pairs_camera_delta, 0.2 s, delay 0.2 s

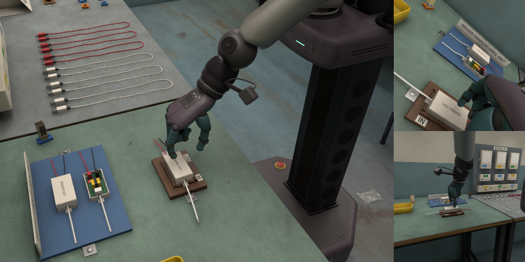R -20 40 824, 0 78 63, -92 25 -31, 28, tips 15 19 124, 15 79 126, 6 44 74, -10 40 66, -22 39 60. Base. Camera 615, 0 -78 -63

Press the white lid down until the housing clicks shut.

position x=-1 y=-47 z=-37 rotation rx=+0.0 ry=+0.0 rz=+0.1 grip=-1 thumb thumb_x=+0 thumb_y=+0 thumb_z=+0 index index_x=+0 index_y=-3 index_z=-1 middle middle_x=+0 middle_y=+0 middle_z=+0 ring ring_x=+0 ring_y=+0 ring_z=+0 little little_x=+0 little_y=+0 little_z=-1 | base forward=+0 left=+0 turn_left=+0.0
